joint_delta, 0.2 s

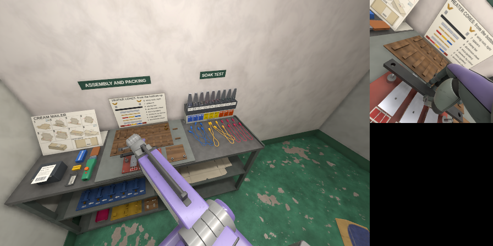R joints 0 88 26 -17 -55 30, 665 -33 910, 0 0 -100, 91 -41 0, 18, tips 15 30 122, 24 63 123, 5 63 123, -8 28 65, -17 31 57. Torso joints 626. Base. Camera 21 114 1618, 59 -52 -62, -66 -75 0

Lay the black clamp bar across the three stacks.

R500496495481494534485t503525489i498486496m500488494r500500498l501500501 B500500500
